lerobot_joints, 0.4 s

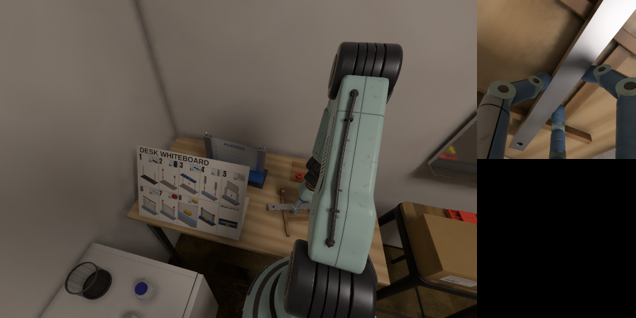R joints 59 47 126 41 6 120, 174 -328 25, 0 0 -100, -76 64 0, 45, tips 0 -16 148, 31 20 148, -31 21 146. Torso joints 315. Base. Camera 28 158 805, 50 -44 -75, -66 -75 0
{"j1.pos": 59.5, "j2.pos": 47.0, "j3.pos": 125.9, "j4.pos": 40.8, "j5.pos": 6.1, "j6.pos": 120.1, "grip.pos": 32, "thumb_x.pos": 0.0, "thumb_y.pos": -16.3, "thumb_z.pos": 147.7, "index_x.pos": 31.4, "index_y.pos": 20.3, "index_z.pos": 147.6, "middle_x.pos": -31.2, "middle_y.pos": 20.7, "middle_z.pos": 146.2, "t1.pos": 314.7, "forward.pos": 0.0, "left.pos": 0.0, "turn_left.pos": 0.0}

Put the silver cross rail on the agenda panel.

{"j1.pos": 59.5, "j2.pos": 42.9, "j3.pos": 127.3, "j4.pos": 28.5, "j5.pos": 8.4, "j6.pos": 132.0, "grip.pos": 21, "thumb_x.pos": 0.0, "thumb_y.pos": -2.6, "thumb_z.pos": 140.9, "index_x.pos": 31.4, "index_y.pos": 10.7, "index_z.pos": 147.3, "middle_x.pos": -28.3, "middle_y.pos": 10.0, "middle_z.pos": 145.2, "t1.pos": 314.7, "forward.pos": 0.0, "left.pos": 0.1, "turn_left.pos": 0.0}
